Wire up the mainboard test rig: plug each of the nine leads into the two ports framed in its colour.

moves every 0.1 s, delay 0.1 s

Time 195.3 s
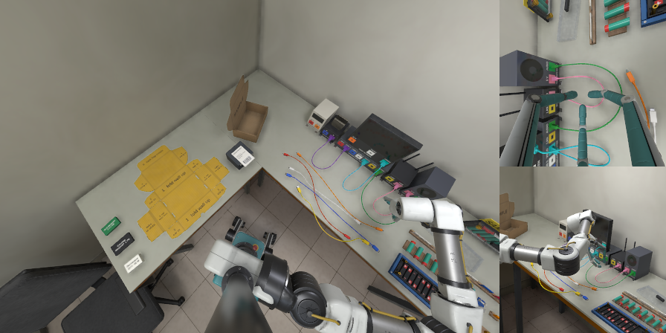C568 R672704278551585510415552492025t500481700i516509700m484509699e633648181

R486503476495525501500
R486504477495525500500
R486506477496525499500
R486508477496524498500e503492514
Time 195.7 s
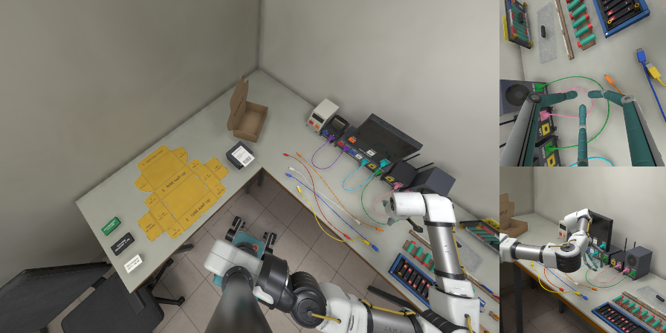C568 R668705269551586491415552513025t500481700i516509700m484509699e634647186

R485508476495524497500e503492513
R485508476495524496500e502494514
R484509475495524495500e502499514
R485511475495524494500e502501513
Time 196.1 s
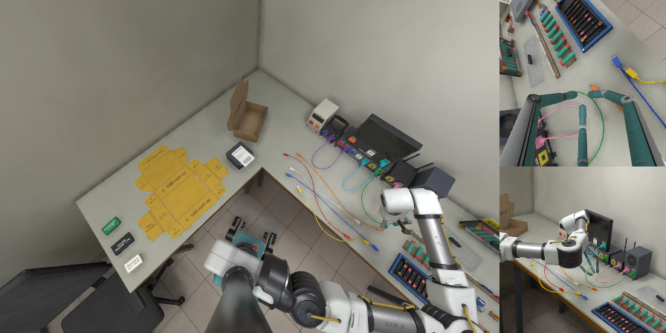C568 R663709259549583473424556533025t500481700i516509700m484509699e635645190

R484513474495523492500e502502512
R483515473495523491500e502499512
R482518473495521491500
R483519474496520491500e501491513
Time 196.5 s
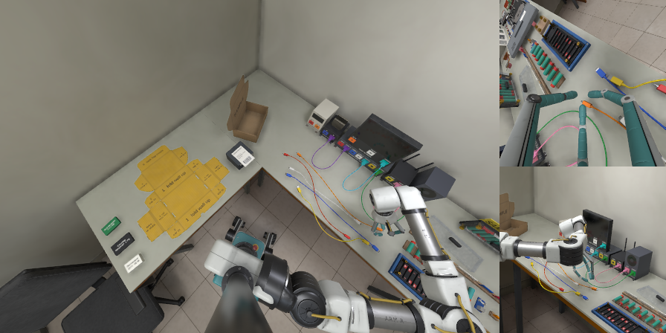C568 R658714250548576456440565547025t500481700i516509700m484509699e635645194

R484520477496517492500e501490512
R486519480497513493500e500494511
R488517483498509495500e500499507
R490515486499506497500e500504502
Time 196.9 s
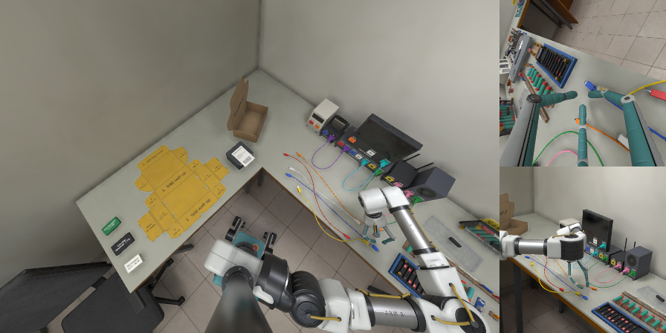C568 R654720242546570446454571553025t500481700i516509700m484509699e636643198

R493509491
hold
hold
hold
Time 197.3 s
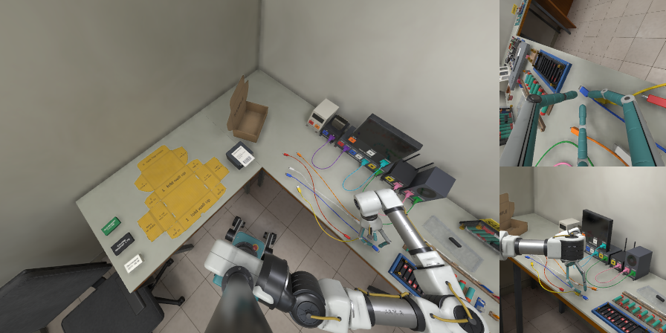C568 R652723240545570444456572554025t500481700i516509700m484509699e636644198

hold
R502499494500498500500
R504500489500497500500
R506503485500496500500
R505506485500495500500
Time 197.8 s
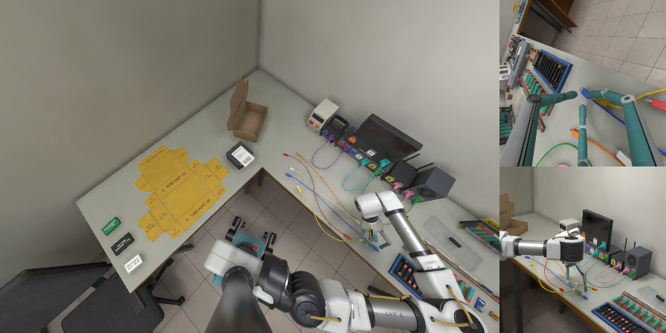C568 R653723238546570445455572553025t500481700i516509700m484509699e635645194

R504509488499495499500
R502510492499496499500
R501510495
R500509497500499500500
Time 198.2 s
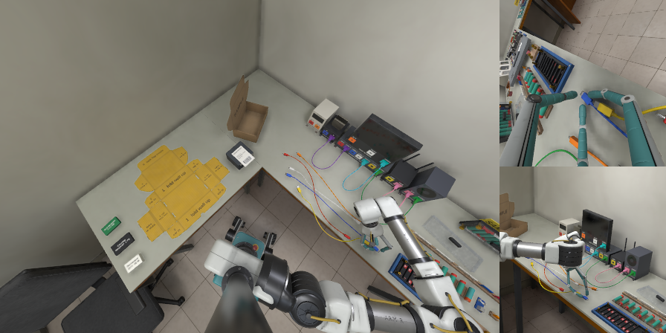C568 R655726235549569447453572550025t500481700i516509700m484509699e635647190

R499506499
R499503499t500503500i498499500m502499500
R499502500t500506499i496498500m504499500
R499502499t500506500
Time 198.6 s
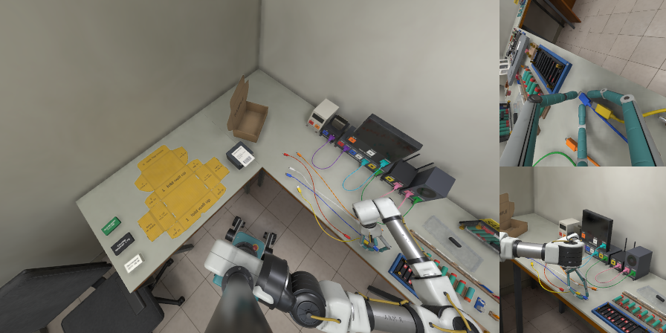C568 R655728235549569447453572550019t500484699i514507699m486507699e635647190

Ri496499501m504499501
Rt500502499i496500499m504500499
Rt500505497i491497496m509497496
Rt500500501i497502500m503502500
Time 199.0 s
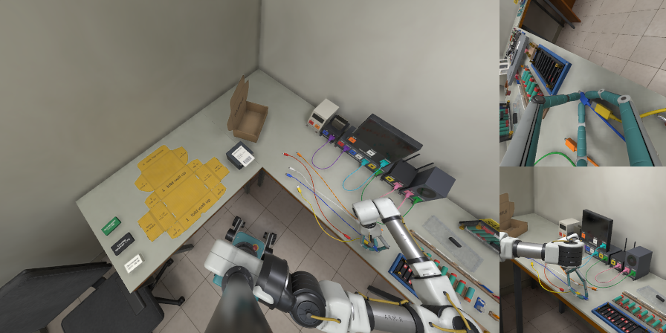C568 R655729234549569447453572550012t500490698i512504699m488504698e635647190

R499498499
R499496500t500498501i497503501m503503501
R499494500i496503501m504503501
R499492500i496503500
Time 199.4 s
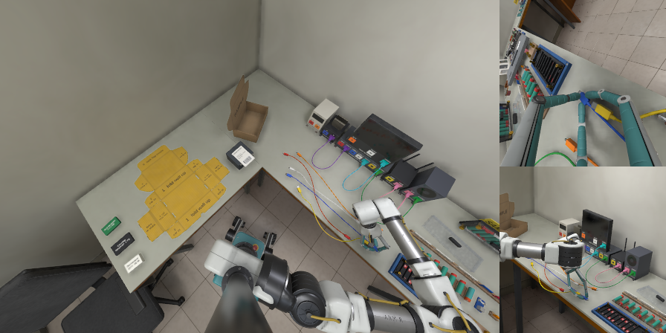C568 R655728234549569447453572550014t500488699i513506700m487506700e635647190

R498488500m505502500
R498485499i495500499m506500499
R498482500i495499498m506499498
R499481499i494499498m506498498e499493496
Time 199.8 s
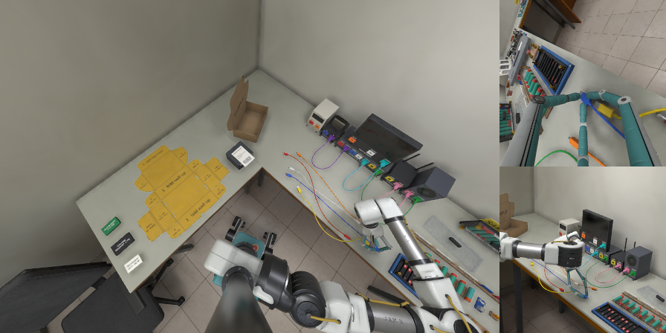C568 R655724234549569447452572550015t500488699i513508701m488508701e635647189

R499486499i494498498e500493498
Ri493498498m507498498e500494499
R499496500m507497497
Ri492498497
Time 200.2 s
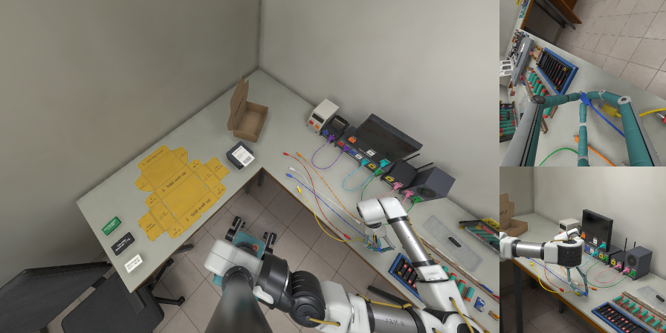C568 R655721234549569447452572550014t500488699i513508701m488507701e634645188

Ri492497497m508497497
hold
Ri492498497
Ri491498497
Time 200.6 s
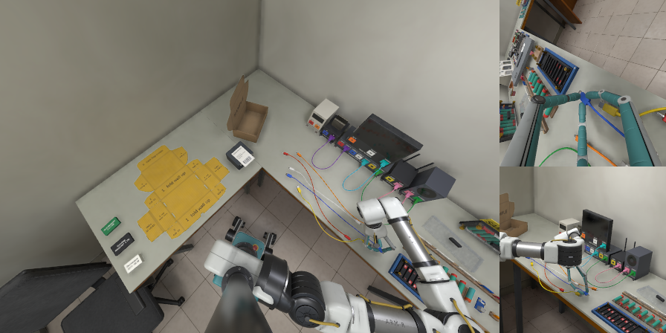C568 R655721234549569447452572550013t500488699i512506700m488506700e634644188

R498497500m509499497
R497491504e501495503
R496485508i490499497
R494478512500499500500m510499497
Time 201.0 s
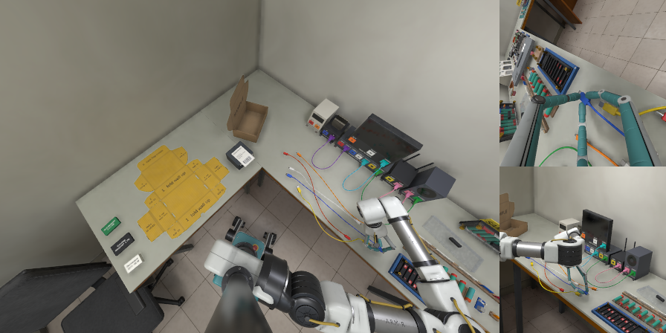C568 R655719236549569447452572550013t500488699i512506700m488506700e634643190

R493473515501498501500e498477512
R492468518501496502500e498474510
R491464521501494504500i489499497m511499497e497473509
R489461526501491506500e497476509
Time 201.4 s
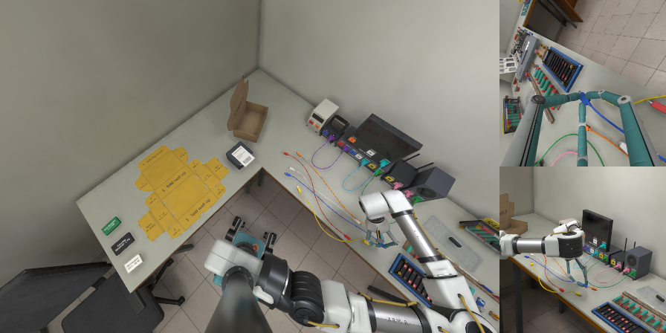C568 R653710241550571450449571549013t500488699i512506700m488506700e634636193

R487459531502488508500e497479508
R485458538503484509500i488499497e496478511
R483459542503481509500m512499497
R482463546503479509500m512499496
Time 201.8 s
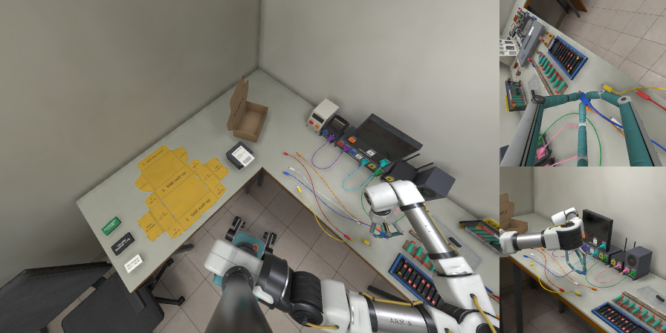C568 R649697254550577460435564541013t500488699i512506700m488506700e633628197

R481467547503478509500
R481471547504478508500i487498496m513498496
R482474546504477507500
R483476545504477506500
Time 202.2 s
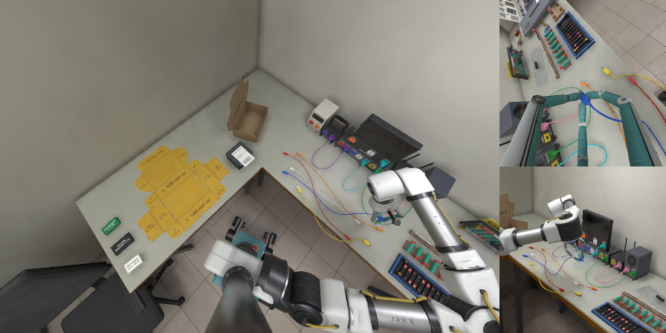C568 R643688270551583476421556525013t500488699i512506700m488506700e631621203

R483479545504476505500i486498496e495486511
R483482545504476504500m513498496
R484485545504476503500
R485490545504476502500i485498495m514498496
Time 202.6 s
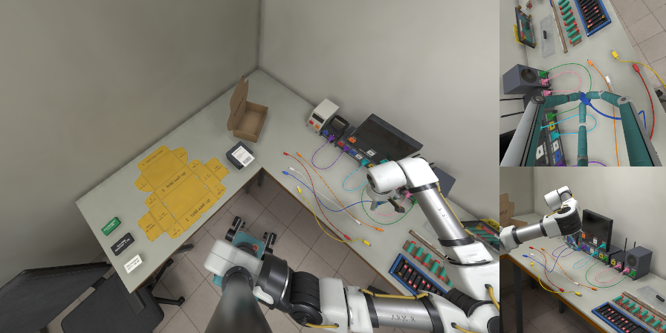C568 R638682286550586493414551505013t500488699i512506700m488506700e629616207

R486496546504476501500
R487501547504476500500
R488505547504475499500
R489510547504475498500i485498495m515498496e500503513
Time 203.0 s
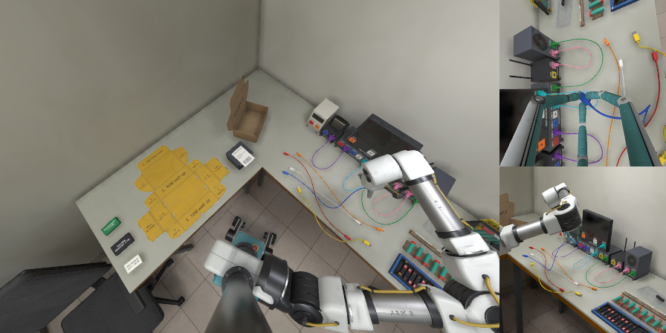C568 R634682303549586510415550483013t500488699i512506700m488506700e629615212

R491515547505476497500i484498495e501505512
R492519548505476496500
R493524548505476495500m516498495
R495530548505477494500
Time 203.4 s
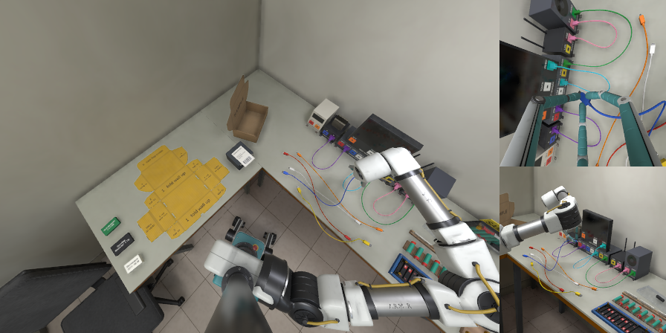C568 R632688320548584527425555463013t500488699i512506700m488507700e629616218

R498535546505478493500
R501540541505480493500e503517517
R504542535504482493500i483498494m517497494
R507543529504484493500
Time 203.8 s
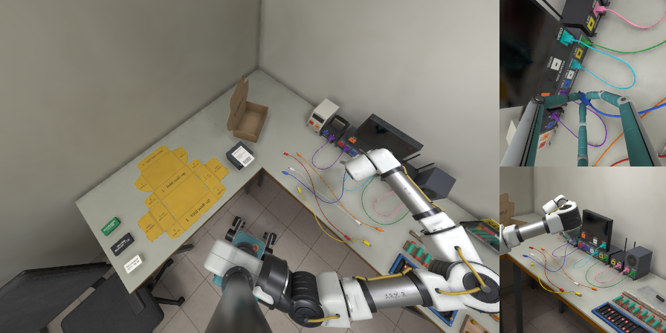C568 R632700335546578542439562450013t500488699i512506700m488507700e629621224

R509541526503487494500
R512537523503490495500e506527511
R514531523502493497500e504526512
R515525522i482498494m518497494
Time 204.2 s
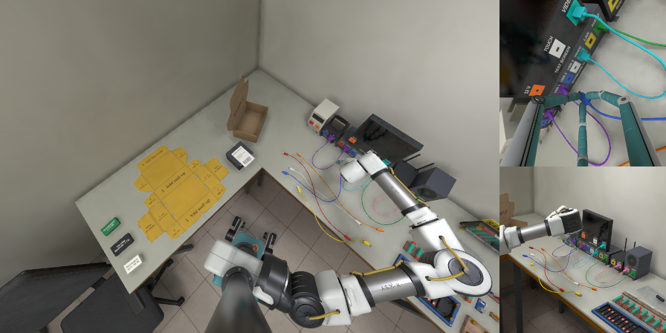C568 R636713344545575550450567445013t500488699i512506700m488506700e631628228

R515518521
R515513520
R514508518
R513505515
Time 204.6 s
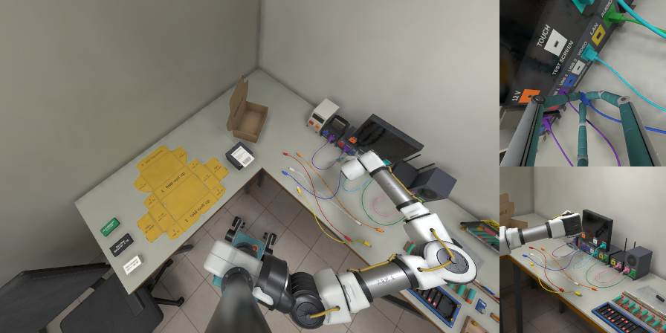C568 R642718350544574550451567444013t500488699i511506700m488506700e630631233

R510503512m519496493
Ri481497494
R502499503
hold
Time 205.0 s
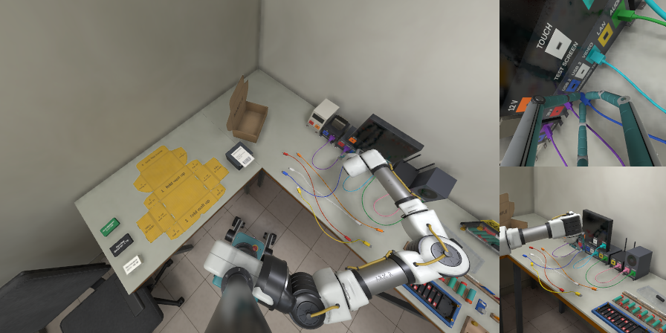C568 R644719354544574551451567444012t500488699i512506700m489506700e629633235

hold
R502497501m520496493
R505496503i480498493
R506496504
R506496505
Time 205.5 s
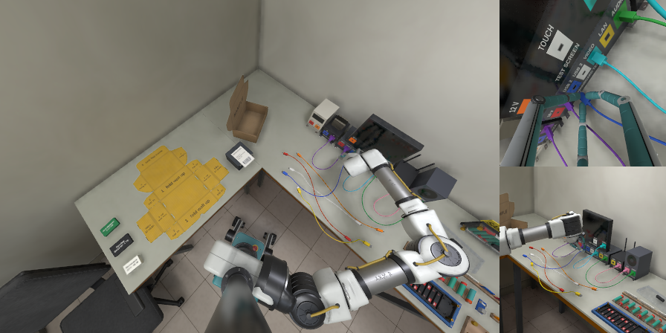C568 R646719354544574551451567445012t500488699i512506700m489506700e629633235

R505497504
R505497504i479497493
R505498504
R504498504m521496493
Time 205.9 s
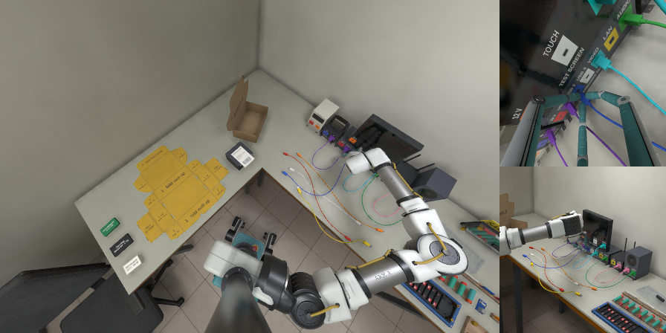C568 R648718356544574551451567444012t500488699i512506700m489506700e629633236

hold
R501498502
Ri478497493
hold
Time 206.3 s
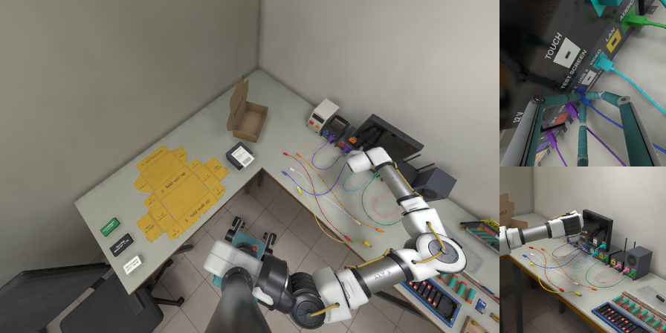C568 R649718357544574551451567444013t500488699i511507700m489507700e629633237

hold
Ri478496492m522495492
R501499501i478495492
R502499503501501499500
R504499505502502498500
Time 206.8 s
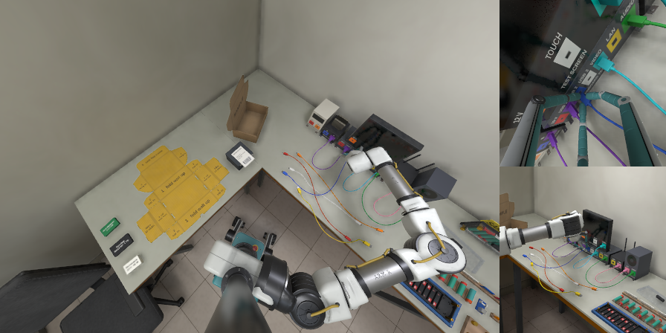C568 R649718357544574551451567444013t500488699i511507700m489507700e629634237

R505499506502503498500m522494492
R506499507502503498500i478493492
R507499507502502498500m523491491
R508499507502502497500
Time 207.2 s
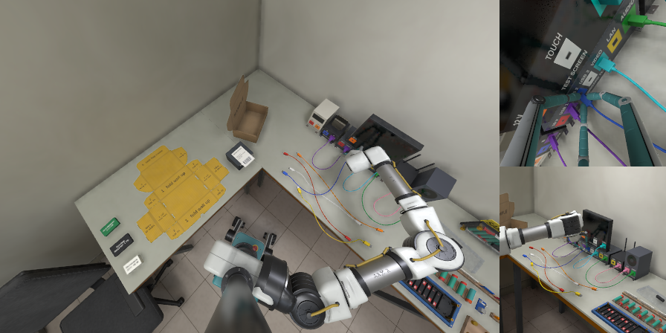C568 R650719358546573550450568447015t500488699i511510700m488510700e629634239

R509499508502503497500i478489491m523489491
R509499508i478488491m524487491
R508499507502502498500t500497501i477487491
R507500506t500494502m524487491
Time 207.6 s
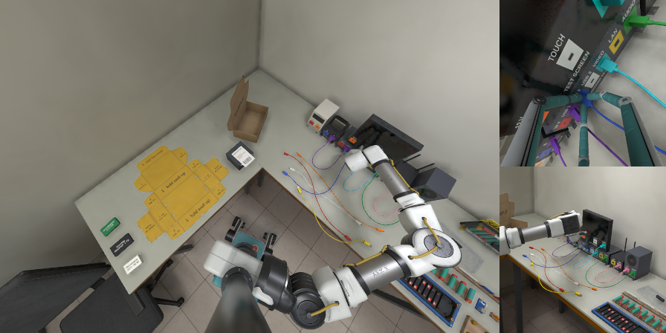C568 R652718359549572550450570449012t500493698i511509699m489510699e629634241

Rt500493503i477487491m524486491e498500504
Rt500492503m524485491
Rt500491504i477486491
Rt500490504m524484491
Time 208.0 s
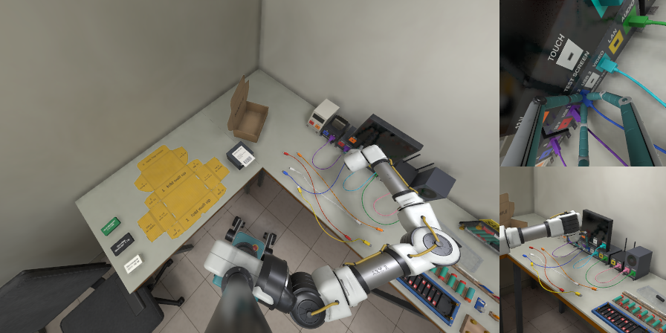C568 R652719360549571550450570449012t500492698i511509699m489509699e629634242

Rt500487503i479487491m522486491
R506500505t500480503i483490492m517488492
R504499503t500479503m516489492
R503498502t500478504i484491493
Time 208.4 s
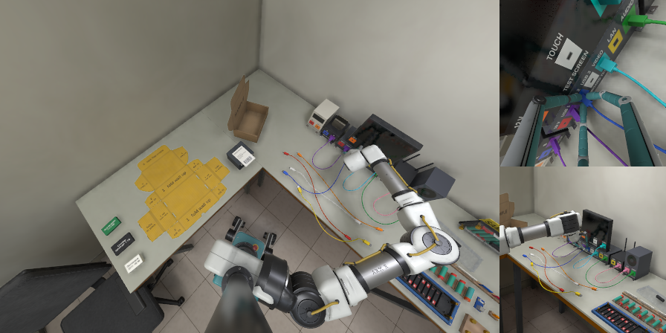C568 R652720360549571550450570449012t500490698i512506698m489507699e630634242

R501497501t500478504i485493494m514492493
R501496501t500478504i486495494m514494494
R499495500t500477504i487497495m513495495
R497490498i488499496m512497496
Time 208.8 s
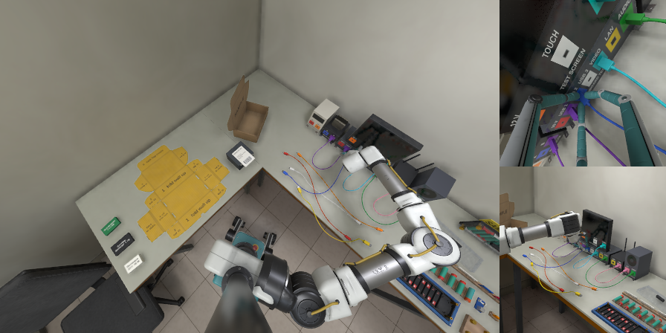C568 R651720359549571550450570449013t500485698i512503697m488503697e629634240

R493485496t500478505i489500497m511499497
R486482491500498500500t500479504i489502497m510500497
R478481487498496500500t500480504i490503497m510501497
R470482482496492501500i491504497m508503497
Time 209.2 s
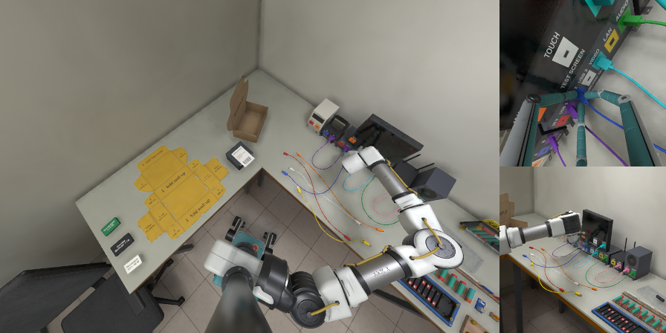C568 R647718356549571551451570449018t500474701i510504697m491503697e628632237

R465490479494489502500t500495501i505503502m495504502e504491482
R462496477492485503500t500514498i510503503m490504503e506494478
R459496475491481503500t500518497i510502503m490503503
R459497475491479503500m494502502
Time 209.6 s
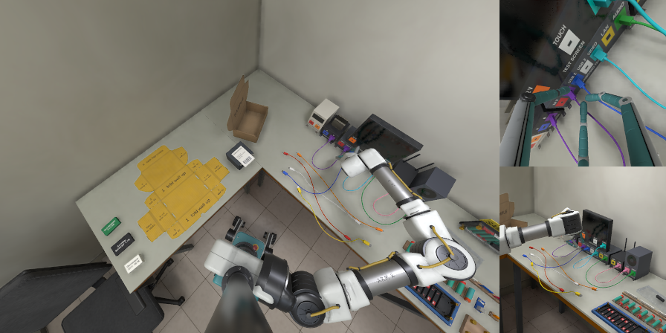C568 R636715351541575552457566438026t500472701i512509698m488508698e631630231

R461498477491477504500t500505499
R463497478492477504500
R464497479493476504500t500501500
R466498480494476504500
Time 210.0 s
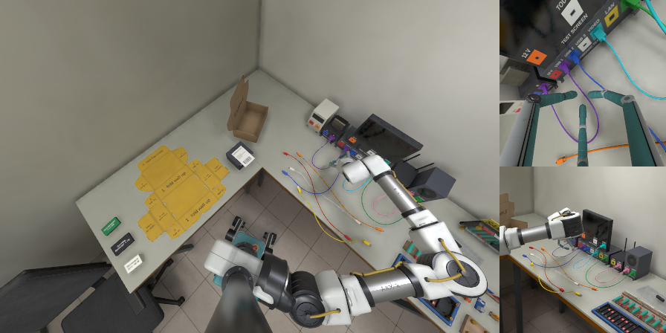C568 R623714343525582552472558423025t500480700i516509699m484509699e633631223

R467499482496476504500e506509479
R466500484497475504500
R466501486498475503500
R466502488499475504500
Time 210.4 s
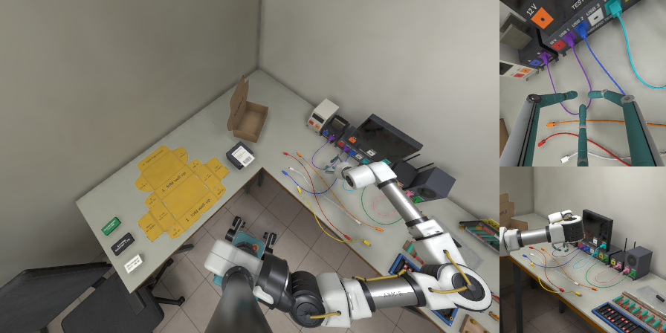C568 R611715338507585553493553415025t500481700i516509699m484509699e634633217

R465502490500475504500
R465502492501475504500
R465503494503475504500
R464505496504476504500
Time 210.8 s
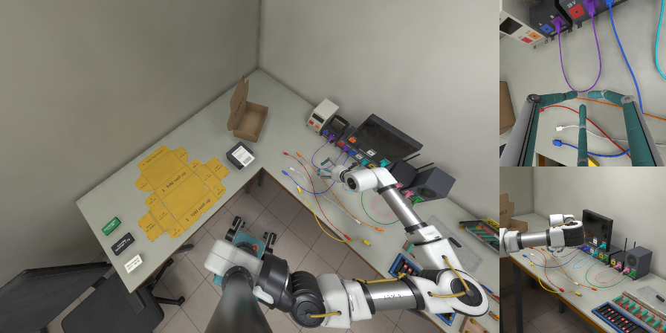C568 R598716334488585551515553416025t500481700i516509699m484509699e635638214

R463506498505476504500
R461506498506476504500
R460506498507476504500e501517504
R458507497508477504500e501517504
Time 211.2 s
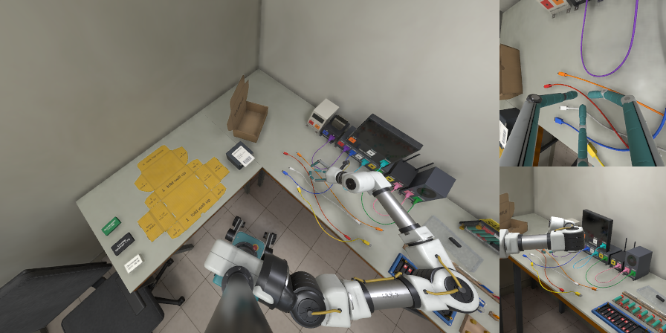C568 R585718334471581550534558426025t500481700i516509699m484509699e636643215

R457507496509478504500
R457507495509480504500
R459507494509483504500
R464506493508486503500
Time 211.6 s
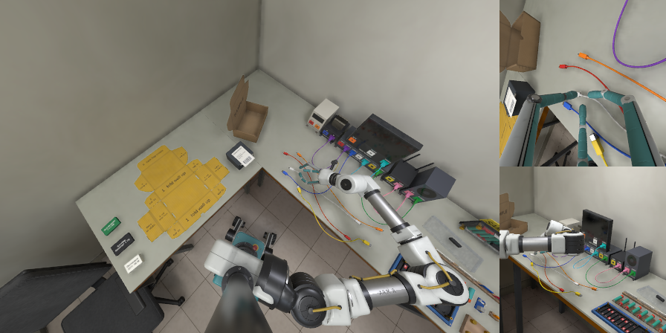C568 R571720332455575548548566442025t500481700i516509699m484509699e636648216

R468505492507489503500
R472504492505492502500
R477504493
R484502495
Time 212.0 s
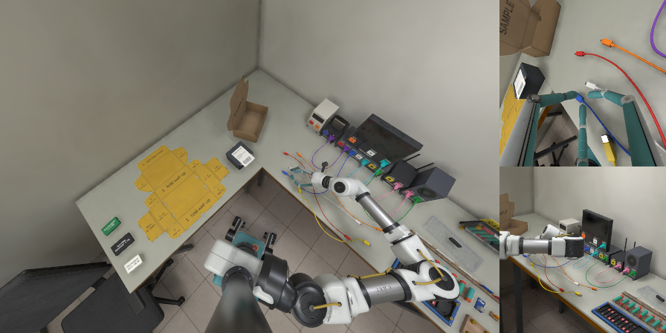C568 R560722330447570548552571453025t500481700i516509699m484509699e636652217

hold
R496499499500499500500
hold
hold
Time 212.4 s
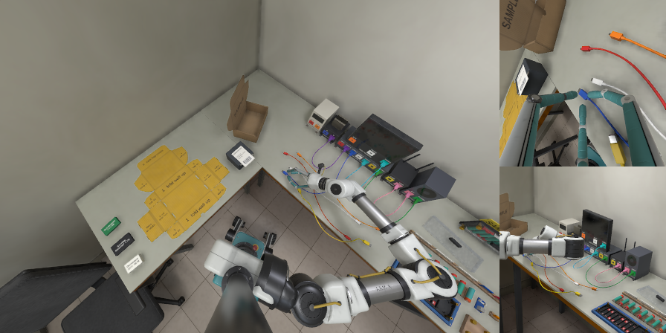C568 R557723329446570547553572454025t500481700i516509699m484509699e636652218

hold
R492500504
R487502508500499500500
R485507509500498500500
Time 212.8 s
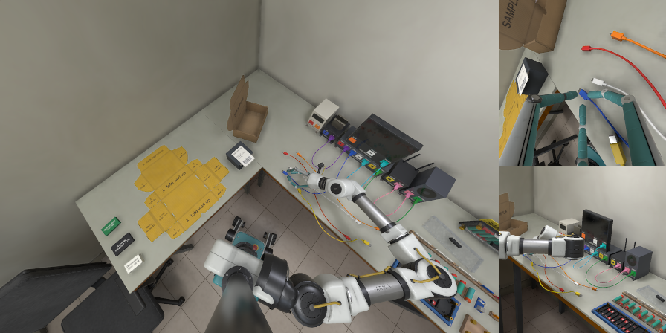C568 R556723330446570547553572454025t500481700i516509699m484509699e636653220

R488511507
R492513504e499505508
R495512502
R497508501
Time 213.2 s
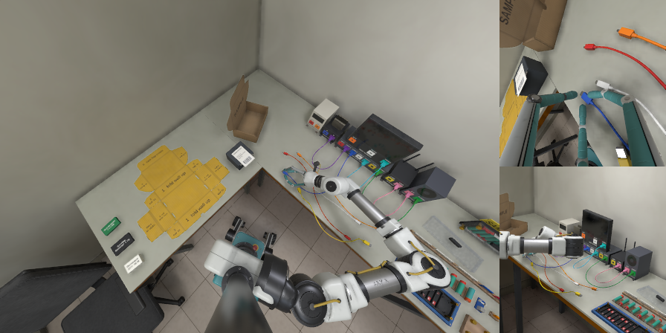C568 R553727332445570546553572455025t500481700i516509699m484509699e635654224

R498504500t500503500i498499500m502499500
R499503499500499500500t500506500i496498500m504498500
hold
Rt500501499i500501500m500501500
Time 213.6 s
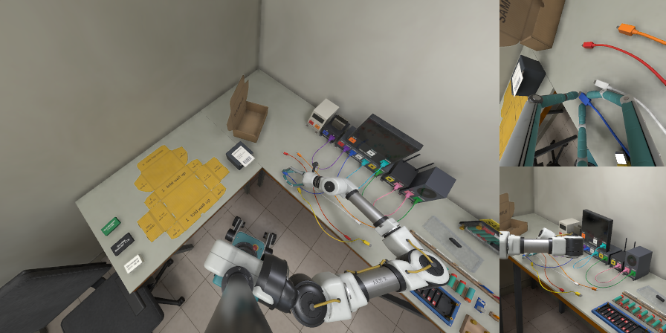C568 R553728332445569546554572456016t500486700i513506699m486506699e635654224

R498501500500500500500t500503499i496499499m505499499
Rt500507497i490496496m511496496
Rt500511496i485494495m515494495
R499498499m514495495
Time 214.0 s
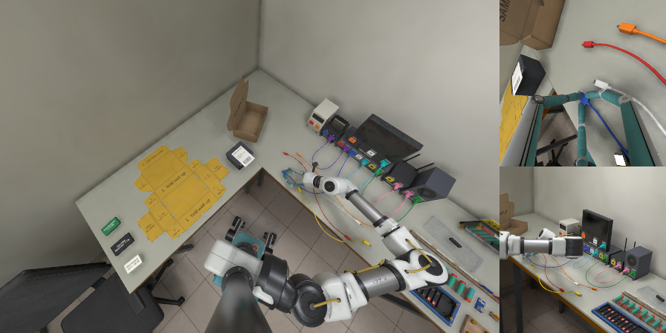C568 R553729332444569546553572456009t500492697i512504698m488503698e635654224

R499496499
R499493499m514496495
R498491499t500502500
R498488500
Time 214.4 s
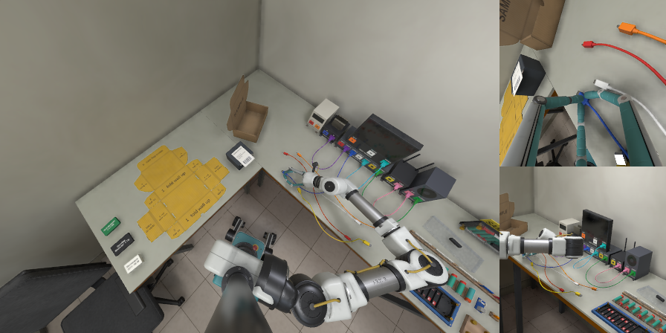C568 R553728332444569546553572456006t500496696i512503698m488502698e635654224

R499485500
R499482499t500501500i487497496m513497496
R499482499t500500499i489498496m512498496
R498486499t500499500i489498497m511499497
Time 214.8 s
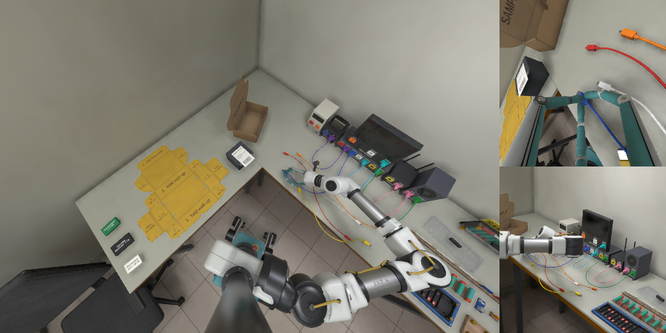C568 R553723332445569546553572456006t500495696i512503698m488502698e635652223

Ri490499497
Rt500501500i488497496m513498496
Rt500503499i487496495m513497495
Rt500502499
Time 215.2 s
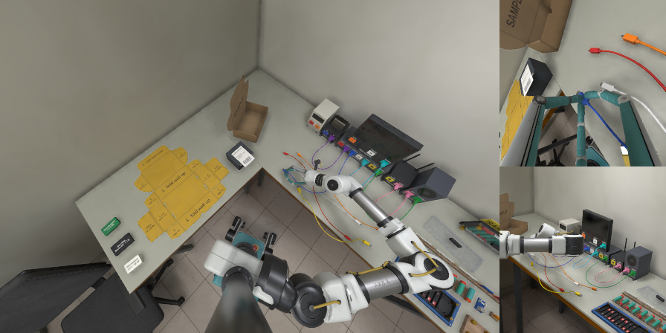C568 R553721332445569546553572456007t500495696i512503698m488503698e635651223

Ri488497496
Rt500501500m512497496
Ri487497496m513497496
R498499500t500502499i486497495m514497495
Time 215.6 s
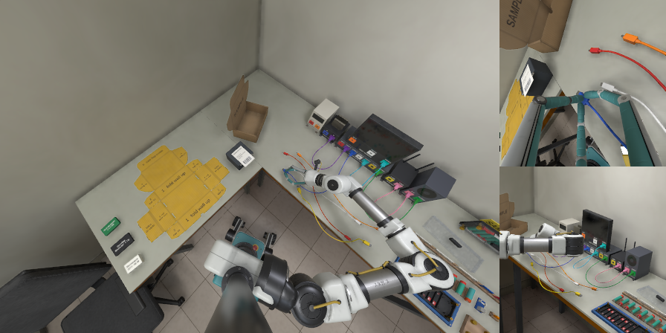C568 R553721332445569546553572456007t500495696i512503698m488502698e635651223

Rm513497495
Rt500501500i487498496m513497496
Rt500501500i487497496
Ri486497495m514497495
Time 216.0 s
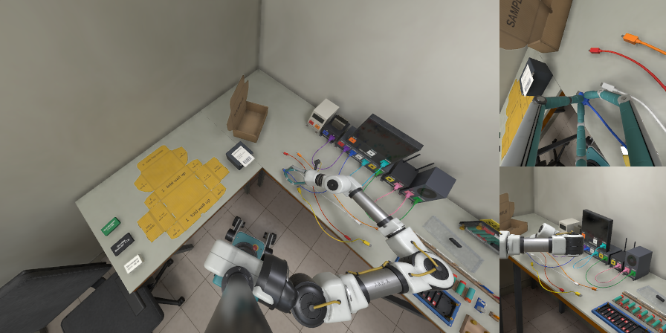C568 R553721332445569546553572456006t500495696i512503698m488502698e635651223

hold
Ri487498496m513498496
R499495501i488498496m512498496
R500489503t500501500
R501481507500501500500
